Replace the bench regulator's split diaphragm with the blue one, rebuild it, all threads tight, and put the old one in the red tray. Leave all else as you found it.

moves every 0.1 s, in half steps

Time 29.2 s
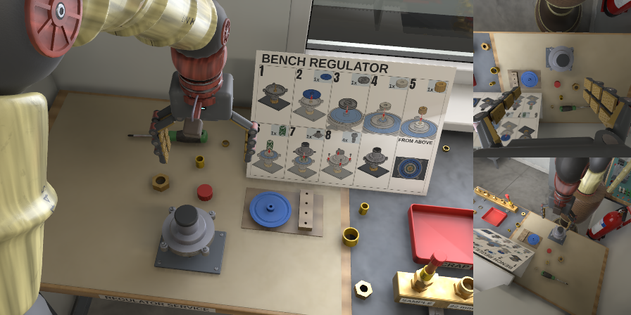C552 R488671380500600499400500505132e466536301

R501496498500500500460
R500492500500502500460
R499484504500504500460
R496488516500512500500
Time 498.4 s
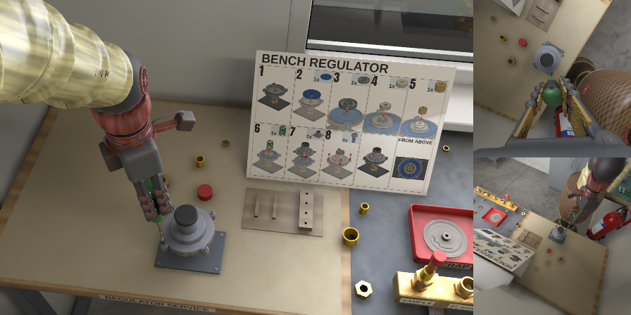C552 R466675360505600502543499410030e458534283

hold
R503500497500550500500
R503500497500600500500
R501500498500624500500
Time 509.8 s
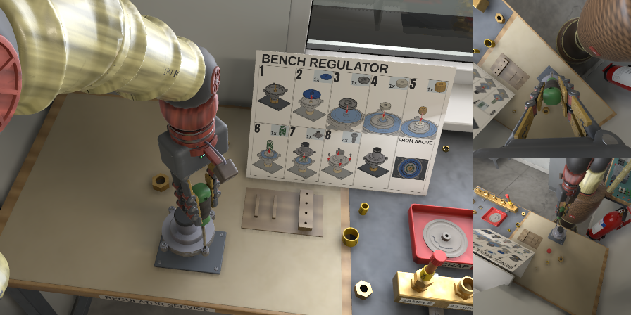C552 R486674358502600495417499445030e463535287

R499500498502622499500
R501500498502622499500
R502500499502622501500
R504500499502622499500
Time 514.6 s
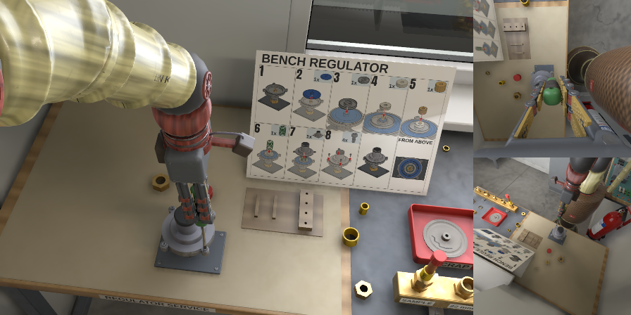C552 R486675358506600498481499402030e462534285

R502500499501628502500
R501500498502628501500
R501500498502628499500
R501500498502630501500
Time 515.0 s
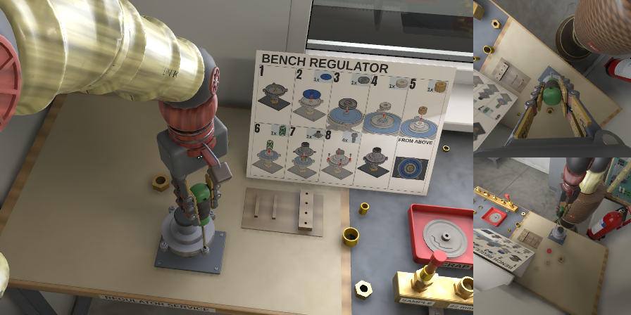C552 R486675358502600495412499453030e463535287

R502500499502630501500
R502500499502628499500
R502500499502628499500
R503500497502630499500
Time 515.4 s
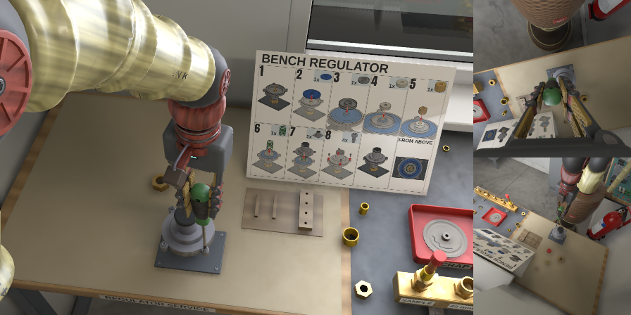C552 R486675358497600495408499540030e464535288

R503500497502630499500
R503500497502628499500
R501500498500628500500
R501500498500630500500
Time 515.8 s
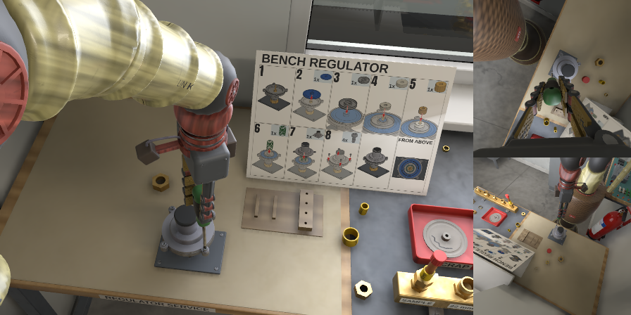C552 R486675358494600499473499596030e464535286

R501500498500630500500
R501500498500628500500
R501500498500628500500
R501500498500626500500
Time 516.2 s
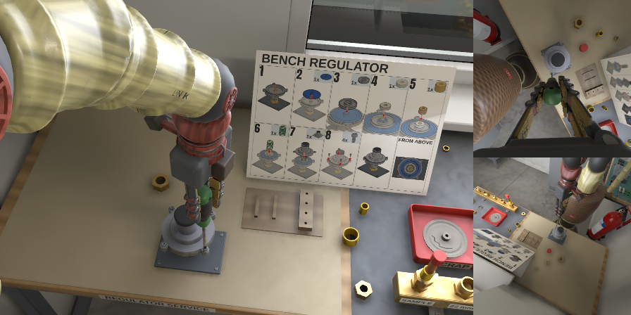C552 R486675358495600504558500581030e463534284

R501500498500624500500
R501500498500624500500
R501500498500620500500
R501496498500584500500
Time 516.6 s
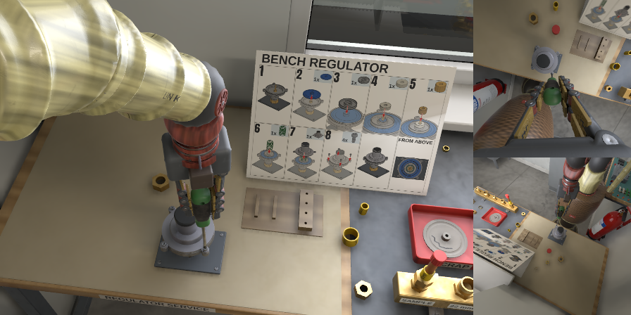C552 R486675358500600506599500513030e462534282

R501492498
R501492498500472500500
R501492498499418498500
R501496498499388498500
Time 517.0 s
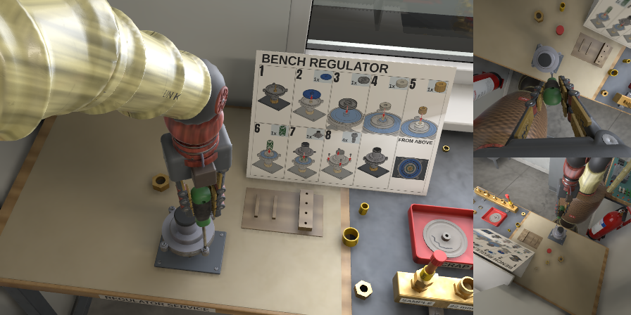C552 R486674358499600505591499541030e462534281

R502496499502382499500
R501498498500380500500
R501496498500376500500
R501498498499374498500
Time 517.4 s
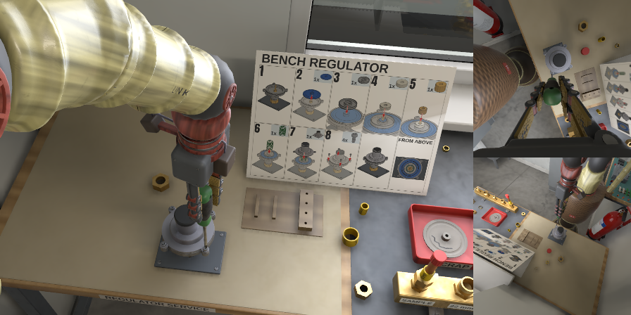C552 R486674358495600502528500596030e463534283

R499498498500374500500
R499498498500374500500
R499498498500374500500
R501496498502374499500
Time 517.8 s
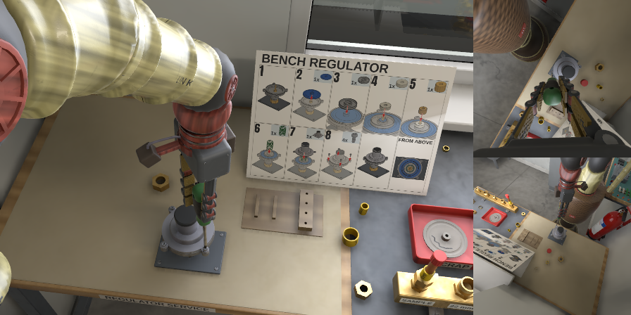C552 R486674358495600497443500582030e464535286

R499496498502374499500
R499496498501374498500
R499498498501376498500
R501498498499376498500
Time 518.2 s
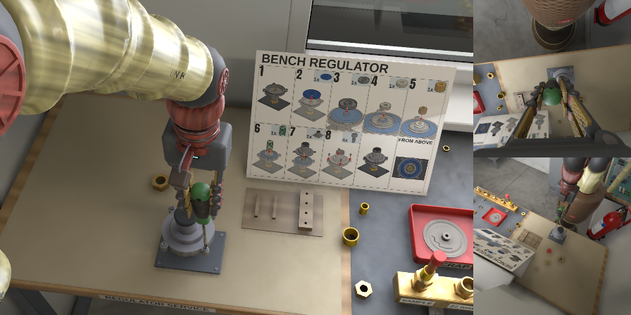C552 R486674358499600495400500508030e463535287

R501498498500374500500
R499498498500374500500
R499500498500374500500
R499502498501374498500
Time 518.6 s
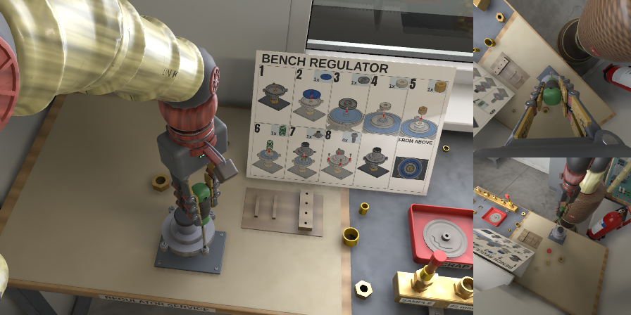C552 R486674358503600496432499427030e463535286

R501502498501374498500
R501502498502376499500
R501502498502376499500
R501502498500406500500
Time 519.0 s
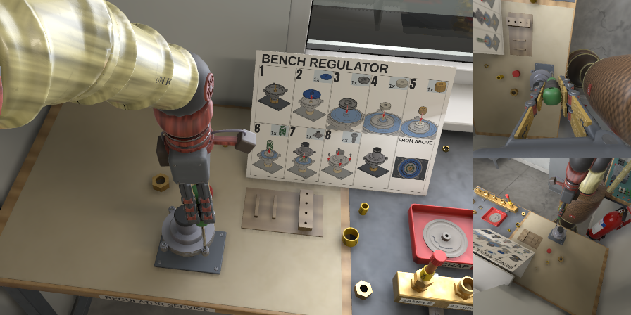C552 R486675358505600500512500401030e462534284

R499502498500452500500
hold
hold
R501500498502510499500
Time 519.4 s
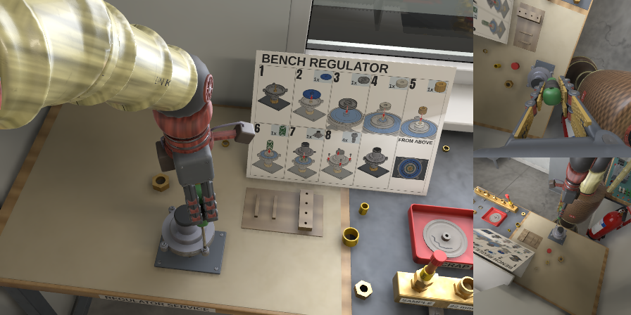C552 R486675358505600501523499403030e462534284

R501500498502552499500
R501500498501596502500
R502500499501622502500
R502500499501628502500
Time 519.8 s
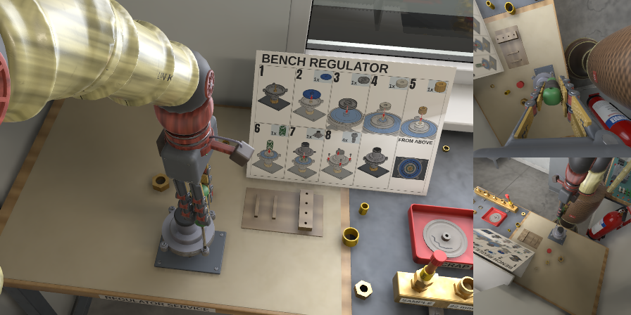C552 R486675358505600497459499409030e462535285

R501500498501628502500
R501500498502628499500
R501500498502630499500
R501500498500630500500
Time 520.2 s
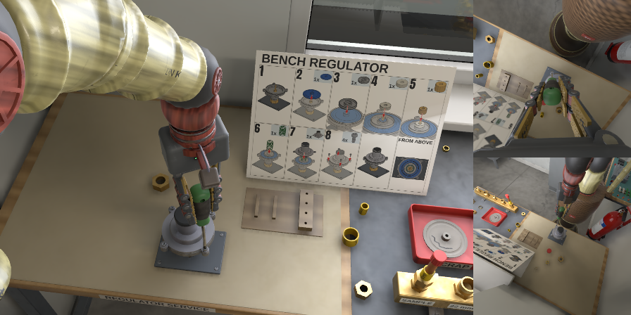C552 R486675358501600495403499474030e463535287

R502500499501628502500
R501500498502628499500
R501500498502628499500
R501500498502628499500
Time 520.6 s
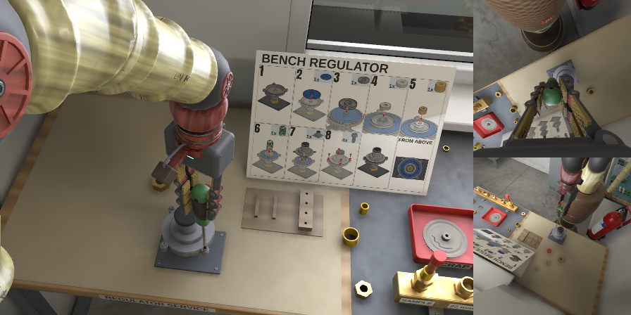C552 R486675358496600496419499559030e464535288

R504500499500630500500
R504500499500630500500
R503500497500630500500
R501500498501628498500
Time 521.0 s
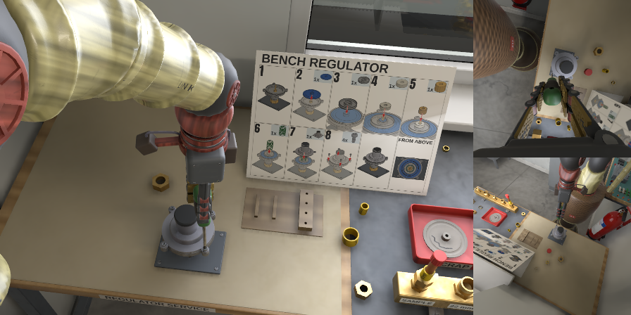C552 R486675358494600500495500600030e464535286

R501500498501628498500
R501500498500628500500
R501500498500626500500
R501500498500624500500
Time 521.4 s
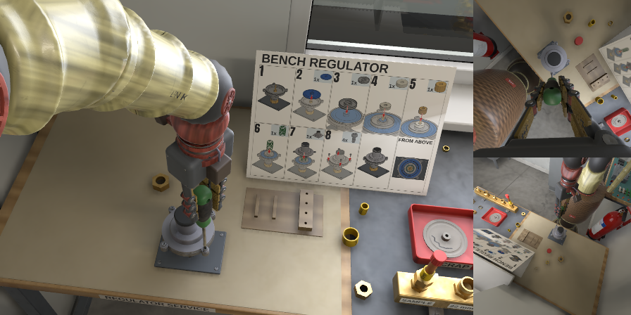C552 R486675358496600504574500567030e463534283

R501500498500624500500
R501500498500620500500
R501496498500584500500
R501492498
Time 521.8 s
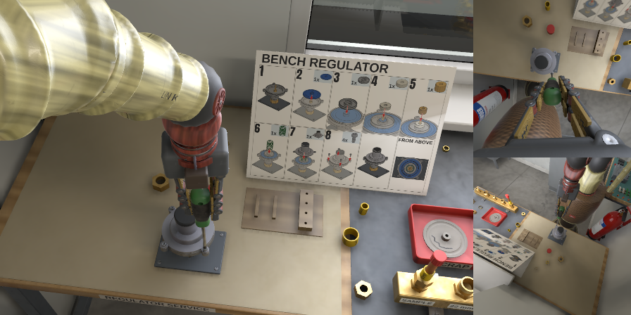C552 R486675358500600505600500506030e462534282

R501492498500472500500
R501492498501418498500
R501496498501390498500
R501496498500382500500
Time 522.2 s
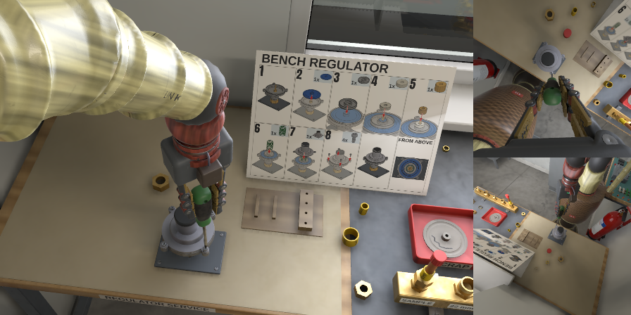C552 R486674358498600505581499559030e462534281

R501498498500380500500
R502496499500376500500
R501496498499374498500
R501496498499374498500
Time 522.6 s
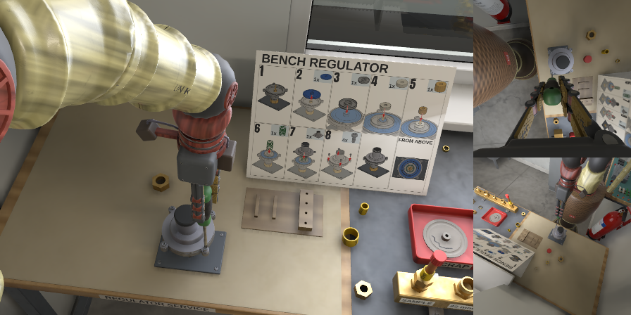C552 R486674358495600501507499600030e463534284

R499498498500374500500
R499498498500374500500
R499498498502374499500
R499496498501374498500
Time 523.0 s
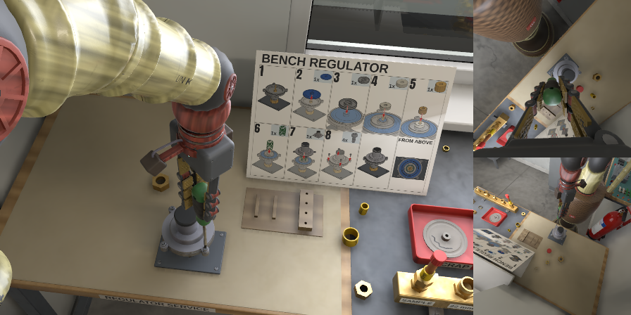C552 R486674358496600497426499568030e464535286

R499496498501374498500
R501496498499374498500
R501498498500374500500
R499498498500376500500
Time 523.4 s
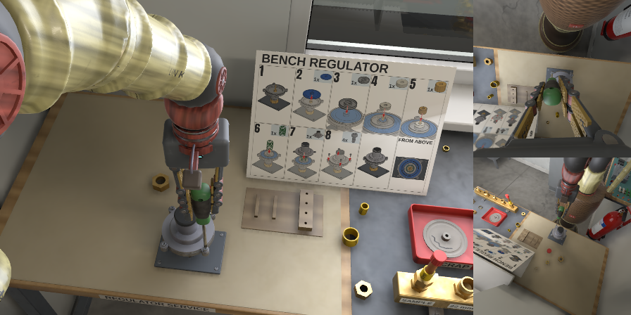C552 R486674358500600495401499485030e463535287

R499498498500376500500
R501500498501374498500
R501502498501374498500
R499502498501374498500
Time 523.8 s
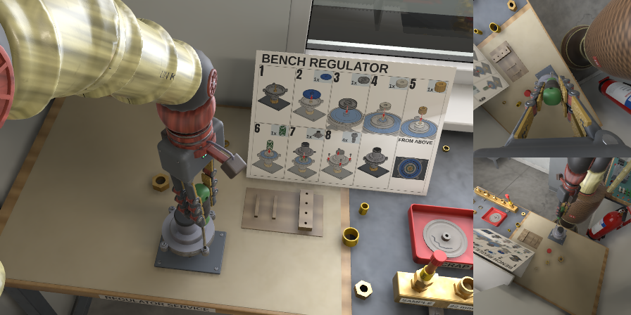C552 R486675358504600497449500414030e463535286

R502502499501374498500
R501502498502374499500
R501502498502406499500
R501502498501454498500
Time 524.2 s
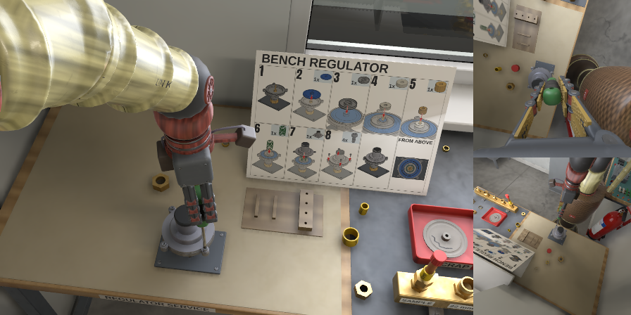C552 R486675358505600501521500402030e462534284

hold
hold
R501500498500550500500
R501500498501600502500
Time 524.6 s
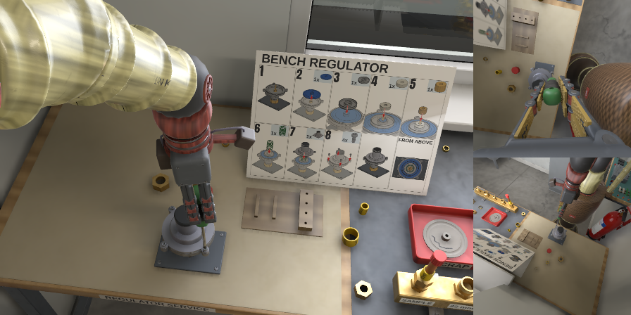C552 R486675358505600500502500400030e462534284

R502500499501626502500
R502500499501628502500
R501500498501628502500
R501500498502628499500
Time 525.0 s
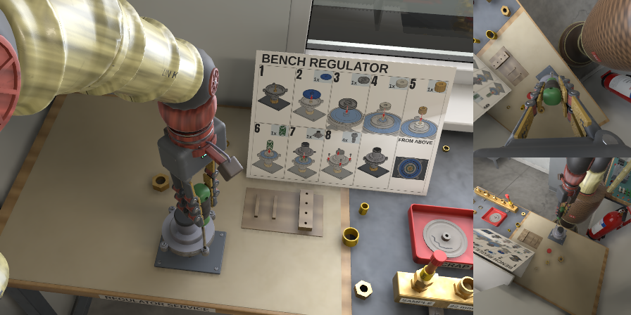C552 R486675358503600495424499435030e463535287

R501500498502628499500
R502500499502628499500
R502500499501630502500
R502500499501630502500
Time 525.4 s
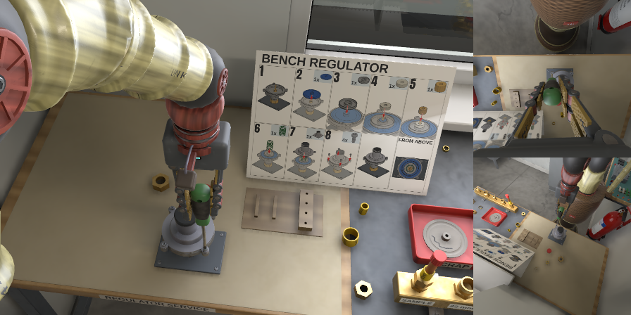C552 R486675358498600494402499519030e464535288

R501500498502628499500
R501500498502628499500
R501500498502630499500
R503500497502630499500
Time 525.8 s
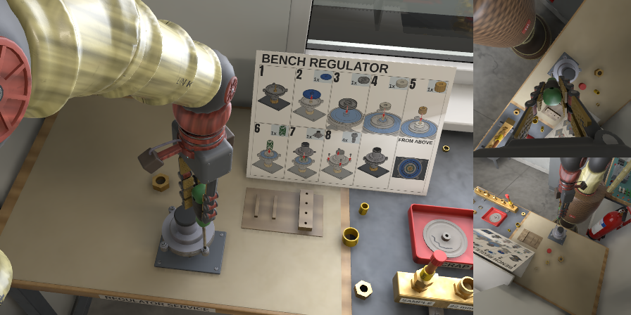C552 R486675358495600498453499588030e464535287

R501500498500628500500
R502500499500628500500
R501500498500628500500
R501500498502628499500
